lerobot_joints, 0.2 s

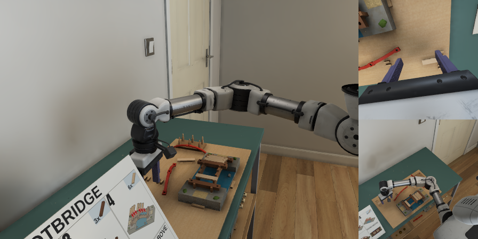R joints 26 94 -87 89 -86 93 -118, 769 180 73, -1 -1 -100, -2 100 -1, 80. Torso joints 569. Base. Camera 416 765 529, 37 -86 -35, -92 -39 -3
{"j1.pos": 25.8, "j2.pos": 94.0, "j3.pos": -87.2, "j4.pos": 89.1, "j5.pos": -85.7, "j6.pos": 93.3, "j7.pos": -117.5, "grip.pos": 73, "t1.pos": 569.4, "forward.pos": 0.0, "left.pos": 0.0, "turn_left.pos": 0.0}

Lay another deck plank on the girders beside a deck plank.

{"j1.pos": 19.4, "j2.pos": 93.2, "j3.pos": -88.7, "j4.pos": 79.4, "j5.pos": -87.3, "j6.pos": 92.1, "j7.pos": -121.4, "grip.pos": 73, "t1.pos": 569.4, "forward.pos": 0.0, "left.pos": 0.0, "turn_left.pos": 0.0}
